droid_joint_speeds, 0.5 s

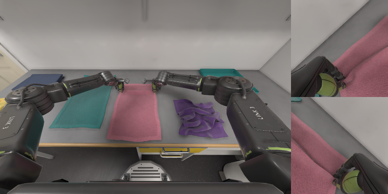R joints 84 20 -104 72 54 -51 65, 632 -67 818, 1 1 -100, 100 10 1, 0, tips 16 36 125, 22 50 125, 9 51 125, -13 47 122, -28 49 109. L joints 79 35 -96 77 55 -48 52, 634 181 818, 1 -1 -100, -100 10 -1, 0, tips 15 -36 125, 22 -52 126, 1 -52 126, -13 -47 122, -28 -49 109. Torso joints 379. Base. Head 0 49. Camera 101 0 1346, 66 0 -75, 0 -100 0

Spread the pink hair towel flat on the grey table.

[-0.01, -0.04, 0.01, -0.10, 0.04, 0.03, -0.07, 0.81, -0.014, -0.121, 0.054, 0.008, 0.103, 0.032, 0.000, 0.072, 0.014, -0.004, 0.058, 0.002, -0.003, 0.052, 0.005, 0.00, -0.04, 0.01, -0.09, 0.04, 0.02, -0.06, 0.83, -0.015, 0.121, 0.055, 0.009, -0.098, 0.031, -0.004, -0.071, 0.014, -0.002, -0.059, 0.003, -0.004, -0.056, 0.004, 0.000, 0.000, 0.000, 0.000, 0.00, 0.00]
